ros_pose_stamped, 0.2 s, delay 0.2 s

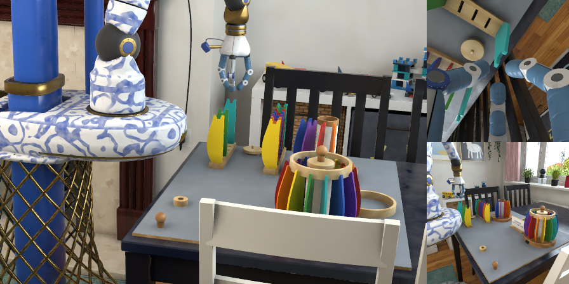R 307 305 199, 0 0 -100, -2 100 0, 21, tips 0 -19 147, 16 9 146, -16 9 147. Base. Camera 632 -1666 640, -18 94 -29, 98 20 4
pose: {position: {x: 0.3074, y: 0.3046, z: 0.1994}, orientation: {x: -0.009, y: 1.000, z: 0.001, w: 0.002}}
gripper: {position: 0.0206}
thumb: {thumb_x: 0.0000, thumb_y: -0.0185, thumb_z: 0.1468}
index: {index_x: 0.0158, index_y: 0.0089, index_z: 0.1464}
middle: {middle_x: -0.0157, middle_y: 0.0093, middle_z: 0.1467}
base: {forward: 0.0000, left: 0.0000, turn_left: 0.000}

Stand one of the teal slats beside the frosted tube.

pose: {position: {x: 0.3011, y: 0.3098, z: 0.1975}, orientation: {x: -0.004, y: 1.000, z: 0.005, w: 0.000}}
gripper: {position: 0.0208}
index: {index_x: 0.0153, index_y: 0.0090, index_z: 0.1461}
middle: {middle_x: -0.0159, middle_y: 0.0093, middle_z: 0.1467}
